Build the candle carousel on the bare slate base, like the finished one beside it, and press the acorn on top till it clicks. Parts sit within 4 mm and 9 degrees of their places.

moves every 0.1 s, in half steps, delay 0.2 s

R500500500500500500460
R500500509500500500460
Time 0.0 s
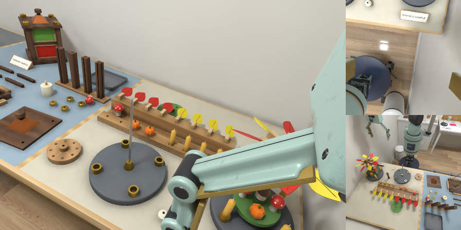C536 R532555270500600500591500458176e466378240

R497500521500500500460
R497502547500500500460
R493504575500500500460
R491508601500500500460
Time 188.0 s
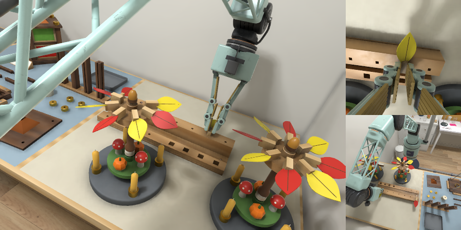C536 R548606397484593466591500458011e499486335

R500478500
R500464500
R497454499
R489448496498498501500
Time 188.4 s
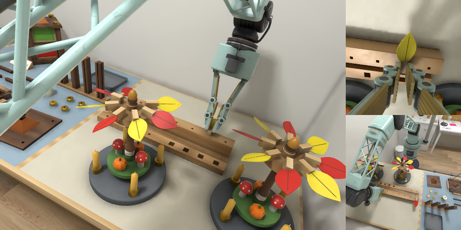C536 R548603397484593466591500458011e498485334

R478446491498494501500
R457444481498486501500
R435440473500478500500
R418434466500474500500
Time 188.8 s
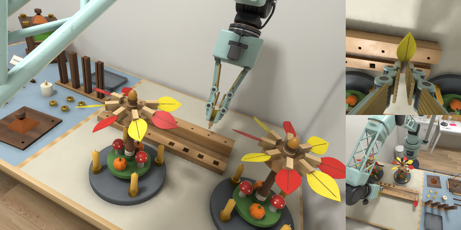C536 R546594397485593466591500459011e496480332

R410430460497472499500
R406426460498470501500
R406426460498470501500
R406426460496470502500
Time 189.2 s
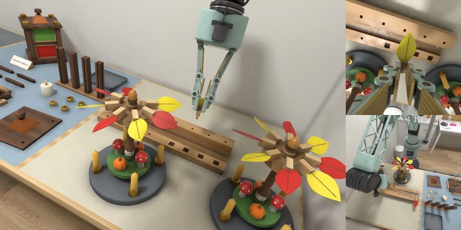C536 R529579389493593464598499479011e477456322

R405428458496470502500
R403434459497470504500
R406442460497470504500
R414456463497474504500
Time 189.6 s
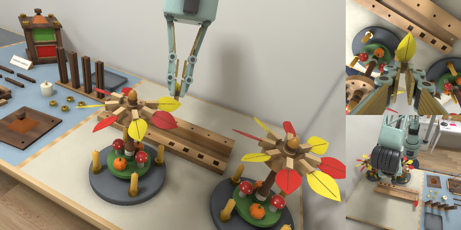C536 R509565380502593464600498501011e460439310

R423466467496476502500
R435476474497480504500
R450484481497486504500
R468490485497492504500
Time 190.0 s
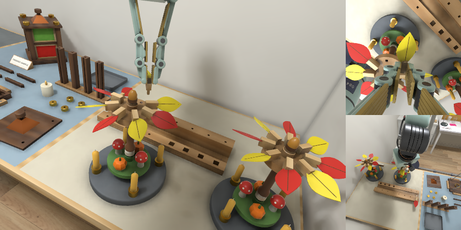C536 R492556373509593465598498521011e447429300

R480494492497494504500
R490498498
hold
hold
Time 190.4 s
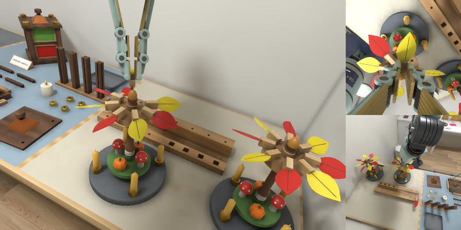C536 R485554370510593464596500527011e444427298

hold
R502514499
R502526499
R502534499
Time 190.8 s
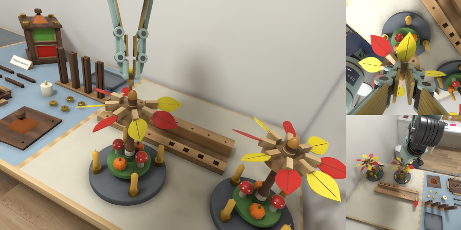C536 R485554371510593464596501527011e444427299

R500530500
R500524500502500499500
R500516500
R500508500
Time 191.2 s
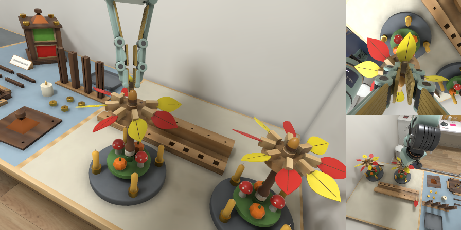C536 R486561370510593464596501527011e445429301

hold
hold
hold
R500504500
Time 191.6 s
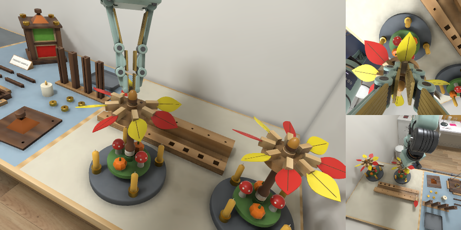C536 R486562370510593464596500527011e445429301

R500508500
R500510500
R500508500500500500510
R500504500500500500508
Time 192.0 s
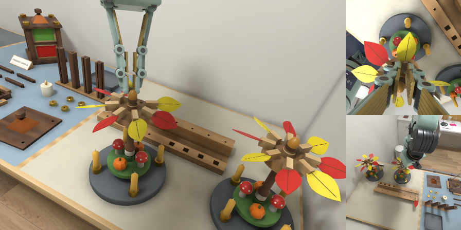C536 R486563370510593464596500527011e445429301

hold
hold
R500498500
R500486500
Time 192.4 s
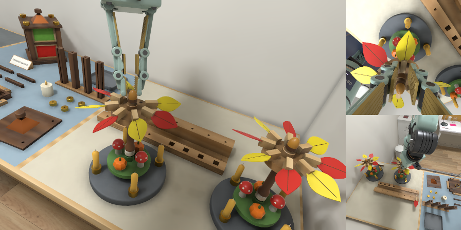C536 R486564370510593464596500527019e446429302

R498474501
R496464506503504501500
R496466518505506502507
R490482539513512503500
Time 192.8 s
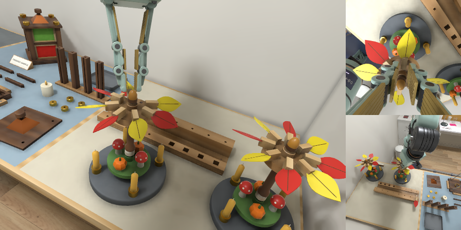C536 R485559371509593465597500526019e445428300

R482504563521520505500
R476522590531530504500
R471530611540536504500
R466530623546540502500
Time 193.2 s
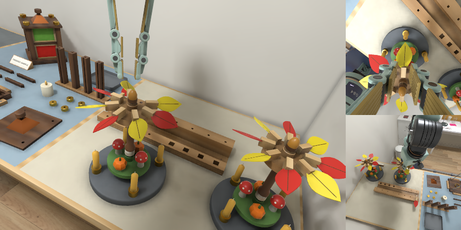C536 R483558380504596474599500516026e445428300

R466532627549540500500
R468544624547538496500
R471558616546536494500
R475580600541532493500
